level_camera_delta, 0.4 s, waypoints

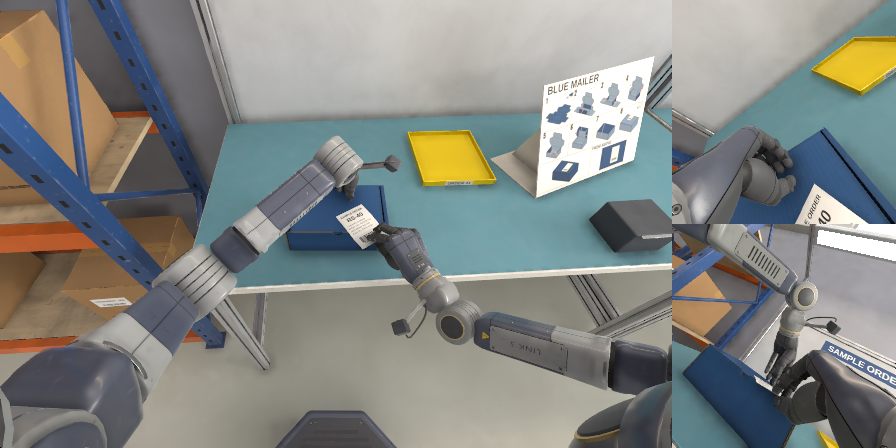R 89 549 389, -45 52 72, -27 -85 45, 0, tips 15 40 124, 24 52 126, 6 53 125, -10 41 58, -21 41 53. L 35 541 528, 8 100 4, 0 4 -100, 9, tips 15 -34 124, 21 -59 125, 4 -59 125, -12 -60 122, -28 -62 109. Base. Head 0 52. Camera 1535, 0 79 62, 100 0 0

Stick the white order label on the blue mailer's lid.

R501497501499500499500t502515495i497489495m499492496r499501499l500501498 L500506500499500500503t500500500i500500500m500493503r500500500l500500500 B500500500
